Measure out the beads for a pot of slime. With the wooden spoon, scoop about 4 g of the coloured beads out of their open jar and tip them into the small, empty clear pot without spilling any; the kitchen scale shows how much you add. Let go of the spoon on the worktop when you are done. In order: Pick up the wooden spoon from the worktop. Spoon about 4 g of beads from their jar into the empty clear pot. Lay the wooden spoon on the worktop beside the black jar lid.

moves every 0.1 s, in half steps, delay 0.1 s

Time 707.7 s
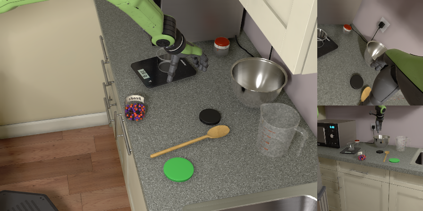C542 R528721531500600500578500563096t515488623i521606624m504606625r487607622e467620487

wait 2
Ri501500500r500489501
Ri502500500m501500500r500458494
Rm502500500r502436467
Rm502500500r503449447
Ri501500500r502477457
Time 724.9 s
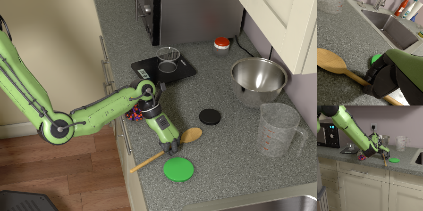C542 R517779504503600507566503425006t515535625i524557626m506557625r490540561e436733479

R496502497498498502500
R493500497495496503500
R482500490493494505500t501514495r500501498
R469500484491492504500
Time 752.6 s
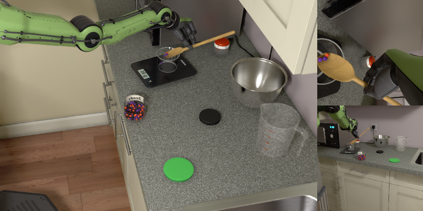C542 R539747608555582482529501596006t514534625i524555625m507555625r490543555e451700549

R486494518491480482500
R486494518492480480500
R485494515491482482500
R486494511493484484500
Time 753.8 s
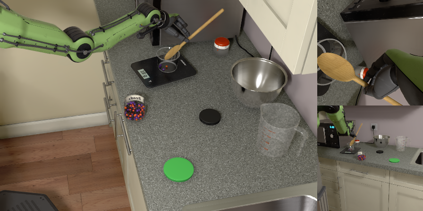C542 R535745614575565490507508599006t514534625i524555625m506555625r490543555e443710548

R509472498501504506500
R513458494500508510500
R516446491502510511500
R506438479504508503500
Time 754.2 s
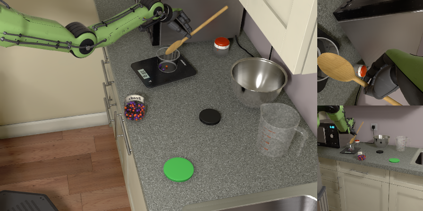C542 R537738613571569487511508599006t514534625i524555625m506555625r490543555e446706549

R490442466505504495500
R477454451504502489500
R469462441503502486500
R463474430500502488500
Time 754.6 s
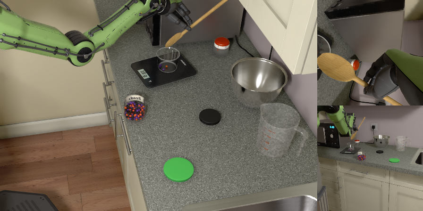C542 R534726605574566487514504599006t514534625i524555625m506555625r490543555e444711545

R460482421501504486500
R453488416499504485500
R450490413497502485500
R448492411497502485500
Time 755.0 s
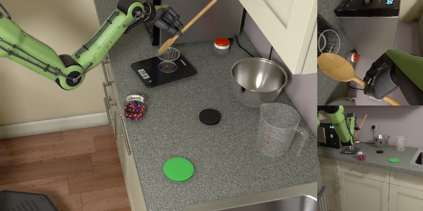C542 R524721588580558485516502599006t514534625i524555625m506555625r490543555e437725533

R446496410497504485500
R446500412497502485500
R446506412496502487500
R447514414494502489500
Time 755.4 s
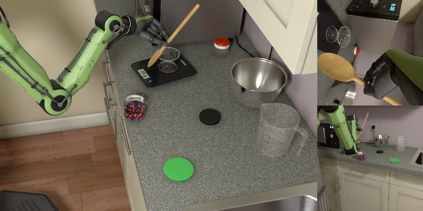C542 R512721569586548483518502598006t514534625i524555625m506555625r490543555e428736515

R448522419494500489500
R456528430495498493500
R466530446495498495500
R479526463494498497500
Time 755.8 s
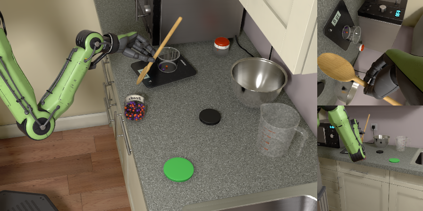C542 R501725552589542482518505598006t514534625i524555625m506555625r490543555e419739491

R488518477496498499500
R494510491
hold
hold
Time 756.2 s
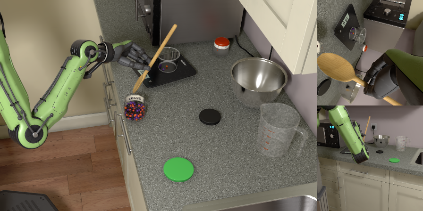C542 R499729548590541482516507598006t514534625i524555625m506555625r490543555e416738480

hold
R498504500501496496500
R496510501502492492500
R490516500500488488500
R485522501501482484500
